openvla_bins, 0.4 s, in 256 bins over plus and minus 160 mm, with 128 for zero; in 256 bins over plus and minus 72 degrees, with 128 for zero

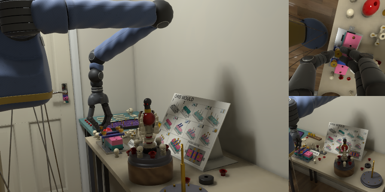R -232 154 1615, 6 98 16, 82 -14 55, 13, tips 0 -18 176, 15 18 178, -15 18 178. Base. Camera 505, -5 -99 -15

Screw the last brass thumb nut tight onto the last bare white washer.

129 131 128 127 128 127 0 128 127 129 128 128 128 128 127 127 128 128 128
